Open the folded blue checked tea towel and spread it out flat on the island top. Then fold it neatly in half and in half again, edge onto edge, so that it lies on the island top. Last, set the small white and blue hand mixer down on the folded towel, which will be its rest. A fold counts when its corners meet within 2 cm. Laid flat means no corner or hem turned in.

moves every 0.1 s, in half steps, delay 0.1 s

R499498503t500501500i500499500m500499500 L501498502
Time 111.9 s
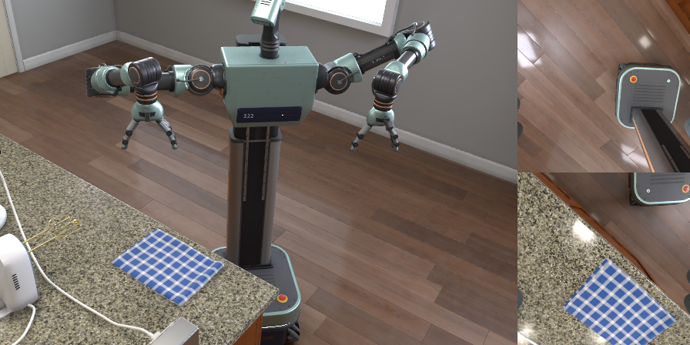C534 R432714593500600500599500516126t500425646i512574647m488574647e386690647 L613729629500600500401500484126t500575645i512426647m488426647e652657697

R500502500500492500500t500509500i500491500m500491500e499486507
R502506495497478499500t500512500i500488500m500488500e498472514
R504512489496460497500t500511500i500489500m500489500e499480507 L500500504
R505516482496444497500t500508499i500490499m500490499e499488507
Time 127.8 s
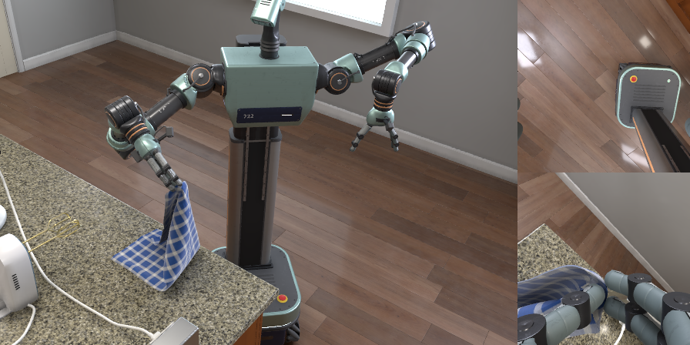C534 R461703531564557449495436423000t500492646i512509648m488507647e409726617 L613729629500600500401500484126t500575645i512426647m488426647e652657697

R565446491491490491500
R568442494491490491500
R572438498490490494500
R574436502490488494500
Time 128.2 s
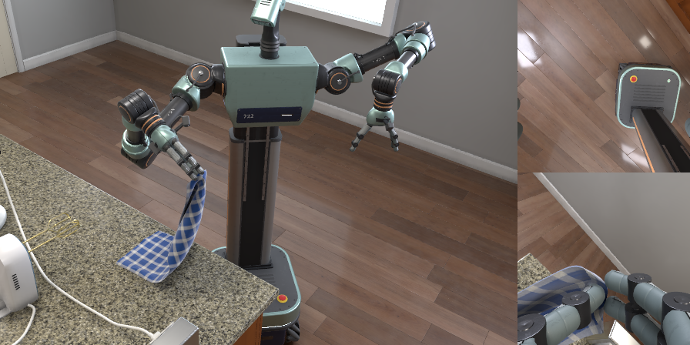C534 R475692528571550450497432427000t500492646i512509648m488507647e422727606 L613729629500600500401500484126t500575645i512426647m488426647e652657697

R577434507490488494500
R577432512491488495500
R579428515489486496500
R578428522489486496500
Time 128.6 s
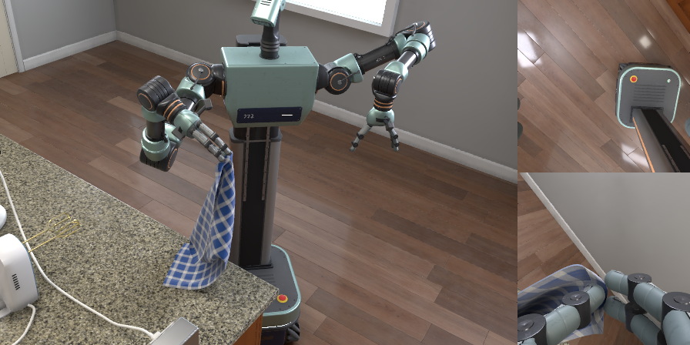C534 R492678530577544454501427432000t500492646i512509648m488507647e438722596 L613729629500600500401500484126t500575645i512426647m488426647e652657697

R580428528490486498500
R578428533490486498500
R580424541488486499500
R579424548489486501500
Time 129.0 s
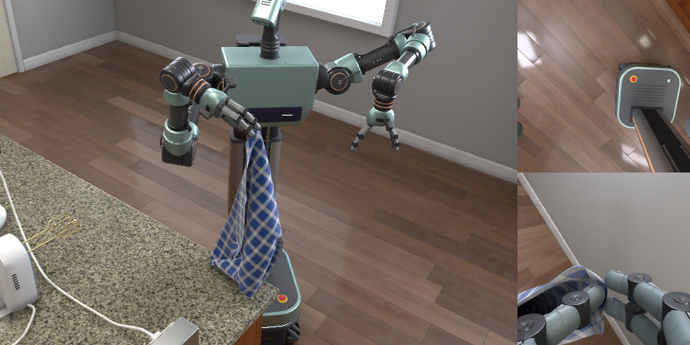C534 R510662535583539459507422438000t500492646i512509648m488507647e455714589 L613729629500600500401500484126t500575645i512426647m488426647e652657697

R579424553489486501500
R573432554490486503500
R563442552490488503500
R549452545492490502500
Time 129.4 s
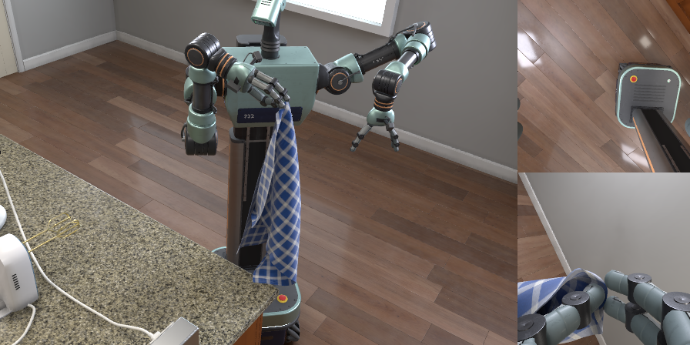C534 R527647546586538465514417445000t500492646i512509648m488507647e471703587 L613729629500600500401500484126t500575645i512426647m488426647e652657697

R532468533494494501500
R513482518
hold
hold
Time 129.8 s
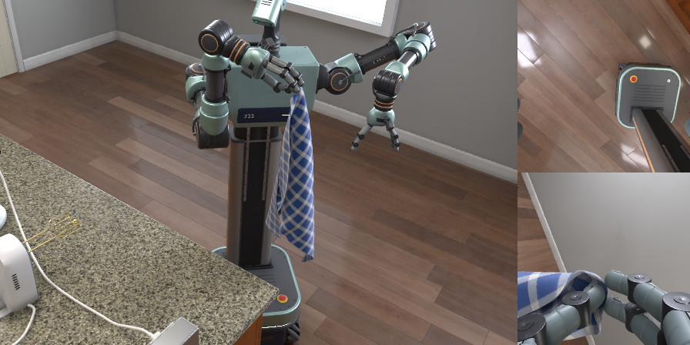C534 R533642552587537467517416449000t500492646i512509648m488507647e479697587 L613729629500600500401500484126t500575645i512426647m488426647e652658697

hold
R497498504
hold
hold
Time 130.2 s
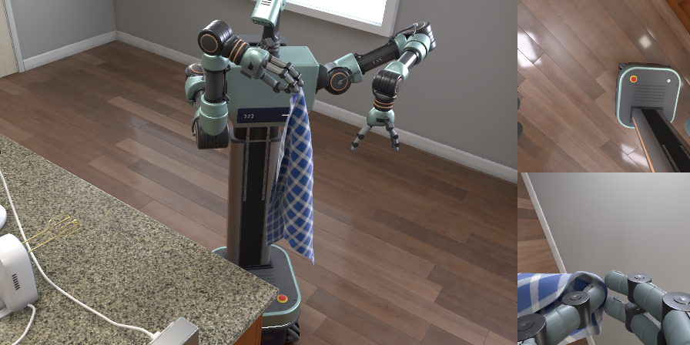C534 R533642552587537467517416449000t500492646i512509648m488507647e479697587 L613729629500600500401500484126t500575645i512426647m488426647e652658697

R495498504
hold
hold
hold
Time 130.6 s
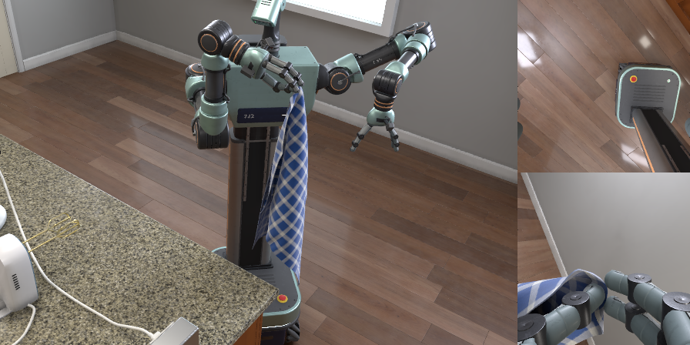C534 R533642552587537467517416449000t500492646i512509648m488507647e479697587 L613729629500600500401500484126t500575645i512426647m488426647e652658697

hold
hold
hold
hold
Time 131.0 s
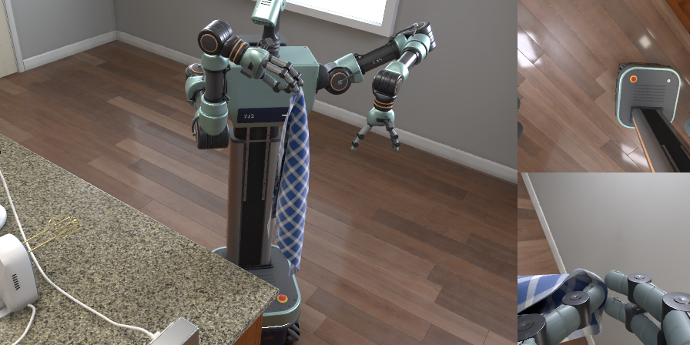C534 R533642552587537467517416449000t500492646i512509648m488507647e479697587 L613729629500600500401500484126t500575645i512426647m488426647e652658697

hold
hold
hold
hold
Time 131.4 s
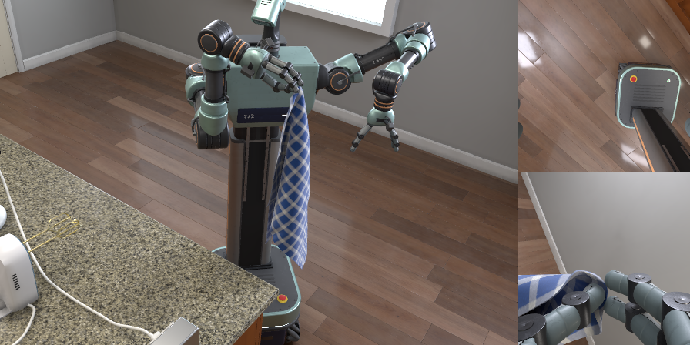C534 R533642552587537467517416449000t500492646i512509648m488507647e479697587 L613729629500600500401500484126t500575645i512426647m488426647e652658697

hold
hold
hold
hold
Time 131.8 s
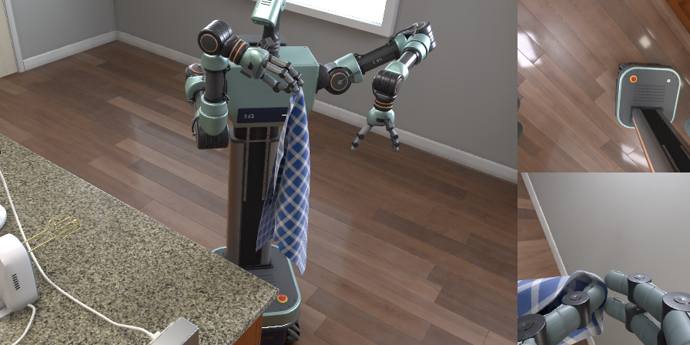C534 R533642552587537467517416449000t500492646i512509648m488507647e479697587 L613729629500600500401500484126t500575645i512426647m488426647e652658697

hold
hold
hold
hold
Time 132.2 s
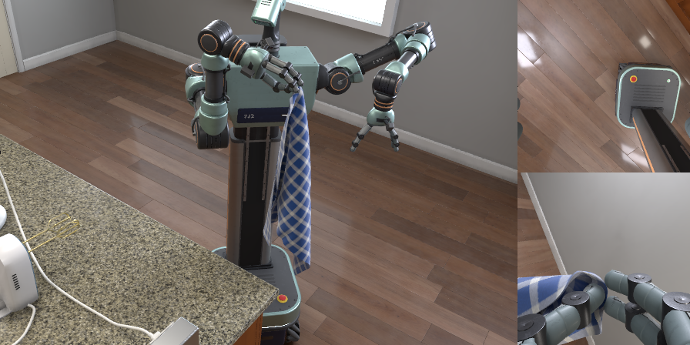C534 R533642552587537467517416449000t500492646i512509648m488507647e479697587 L613729629500600500401500484126t500575645i512426647m488426647e652658697

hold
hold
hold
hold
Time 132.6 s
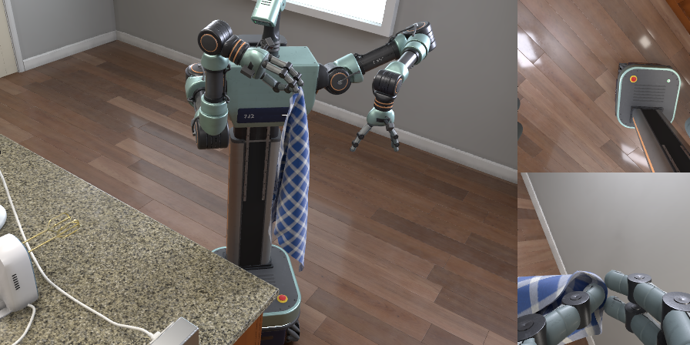C534 R533642552587537467517416449000t500492646i512509648m488507647e479697587 L613729629500600500401500484126t500575645i512426647m488426647e652658697

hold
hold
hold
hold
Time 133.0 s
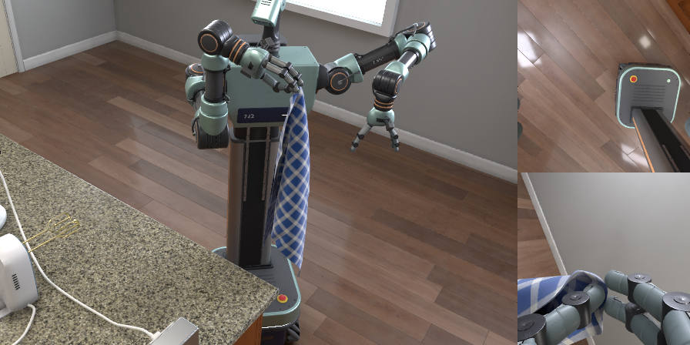C534 R533642552587537467517416449000t500492646i512509648m488507647e479697587 L613729629500600500401500484126t500575645i512426647m488426647e652658697

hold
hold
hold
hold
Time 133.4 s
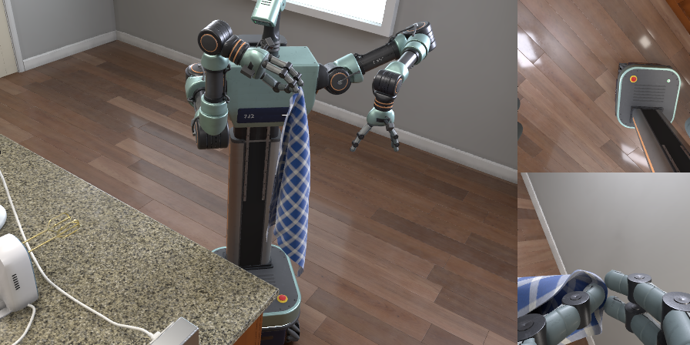C534 R533642552587537467517416449000t500492646i512509648m488507647e479697587 L613729629500600500401500484126t500575645i512426647m488426647e652658697

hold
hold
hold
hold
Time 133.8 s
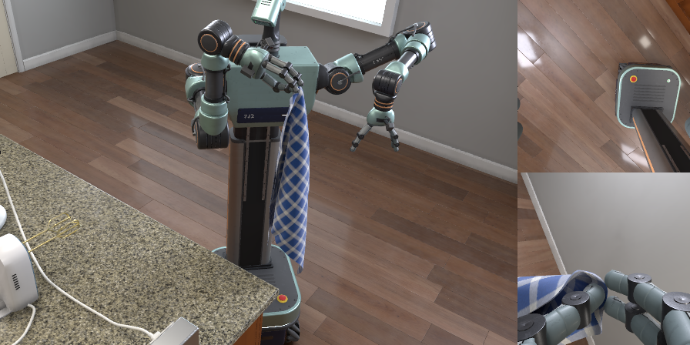C534 R533642552587537467517416449000t500492646i512509648m488507647e479697587 L613729629500600500401500484126t500575645i512426647m488426647e652658697

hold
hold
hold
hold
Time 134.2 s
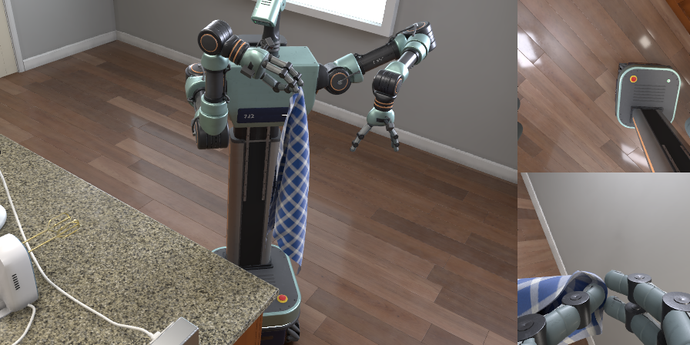C534 R533642552587537467517416449000t500492646i512509648m488507647e479697587 L613729629500600500401500484126t500575645i512426647m488426647e652658697

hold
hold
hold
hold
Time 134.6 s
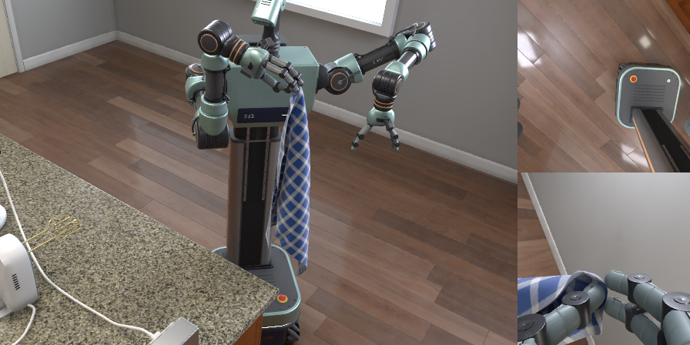C534 R533642552587537467517416449000t500492646i512509648m488507647e479697587 L613729629500600500401500484126t500575645i512426647m488426647e652658697

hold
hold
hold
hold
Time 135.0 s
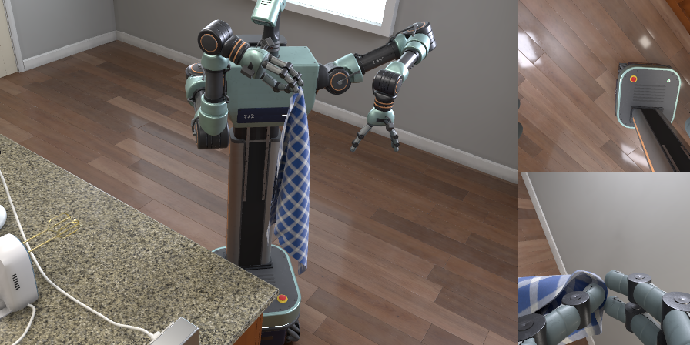C534 R533642552587537467517416449000t500492646i512509648m488507647e479697587 L613729629500600500401500484126t500575645i512426647m488426647e652658697

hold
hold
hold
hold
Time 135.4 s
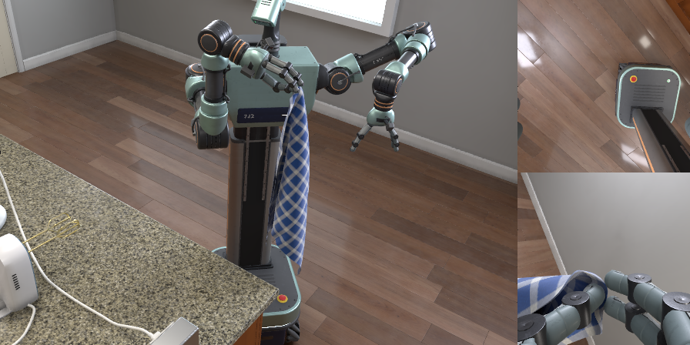C534 R533642552587537467517416449000t500492646i512509648m488507647e479697587 L613729629500600500401500484126t500575645i512426647m488426647e652658697

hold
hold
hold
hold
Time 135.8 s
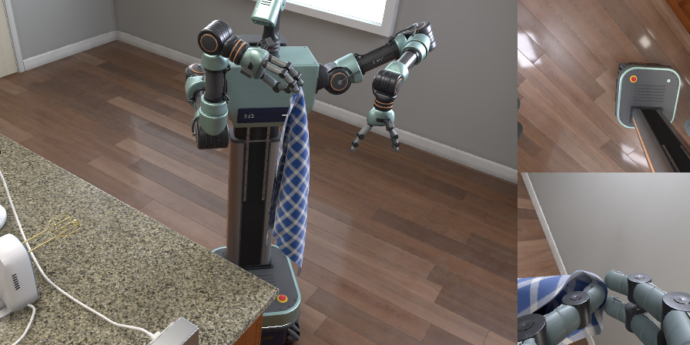C534 R533642552587537467517416449000t500492646i512509648m488507647e479697587 L613729629500600500401500484126t500575645i512426647m488426647e652658697

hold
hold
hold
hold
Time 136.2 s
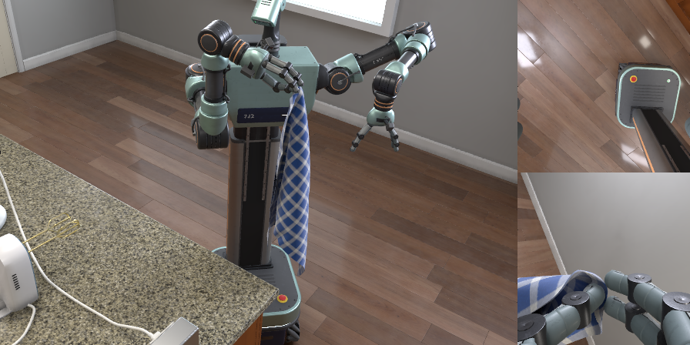C534 R533642552587537467517416449000t500492646i512509648m488507647e479697587 L613729629500600500401500484126t500575645i512426647m488426647e652658697

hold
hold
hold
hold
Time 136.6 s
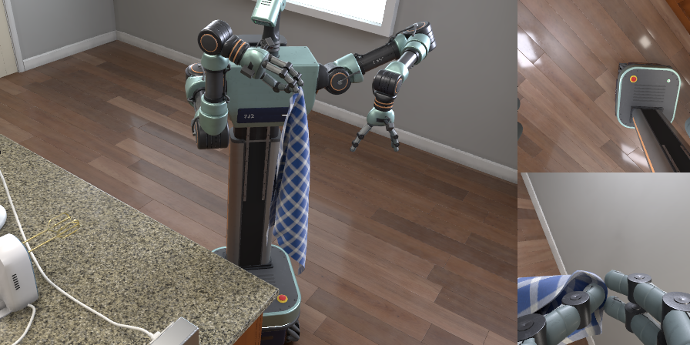C534 R533642552587537467517416449000t500492646i512509648m488507647e479697587 L613729629500600500401500484126t500575645i512426647m488426647e652658697

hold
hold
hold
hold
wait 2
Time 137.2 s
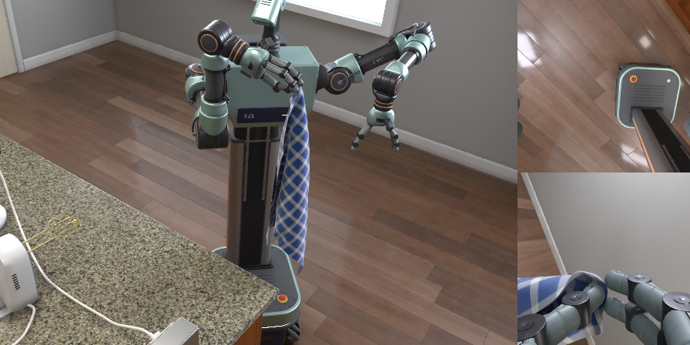C534 R533642552587537467517416449000t500492646i512509648m488507647e479697587 L613729629500600500401500484126t500575645i512426647m488426647e652658697

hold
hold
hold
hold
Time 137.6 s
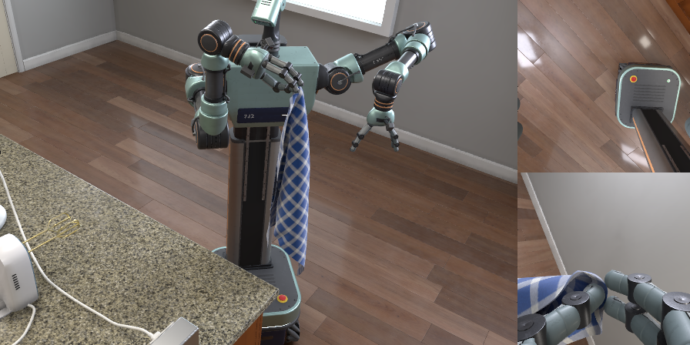C534 R533642552587537467517416449000t500492646i512509648m488507647e479697587 L613729629500600500401500484126t500575645i512426647m488426647e652658697

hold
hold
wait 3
L489494477489498510500t500498500i500502500m500502500
L477486449477494520500t500490500i500510500m500510500
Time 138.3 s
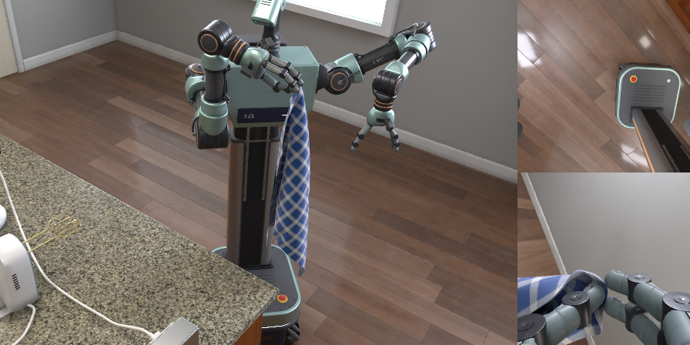C534 R533642552587537467517416449000t500492646i512509648m488507647e479697587 L613729629499600499401499484126t500575645i512426647m488426647e652658697

L465472419465490533500t500488500i500512500m500512500
L460456399454488542500t500489500i500511500m500511500
L460434386448484552500t500492500i500511500m500511500
L463412378444482558500t500494500i500511500m500511500
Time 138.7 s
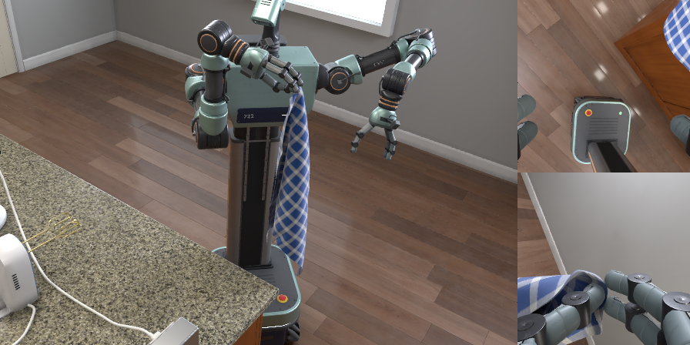C534 R533642552587537467517416449000t500492646i512509648m488507647e479697587 L605721609474592470407468481105t500562646i512439647m488439647e655663697

L476398387447480559500t500495500i500511500m500511500
L486388398449478560500t500494500i500511500m500511500
L505380411451476559500t500493500i500504500m500504500
L523376420454476560500t500492500i500504500m500504500e513558489
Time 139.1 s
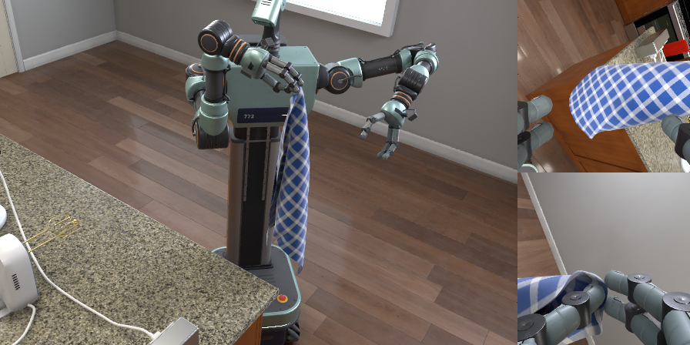C534 R533642552587537467517416449000t500492646i512509648m488507647e479697587 L601699584448556435434426489085t500555646i512453647m488453647e659674696

L538382432457476559500t500492500i500504500m500504500e510572484
L552394446464474553500t500501500i500502500m500502500e509580478
L552408461470478548500t500502500
L551426473475482541500t500497500i500501500m500501500e502518495
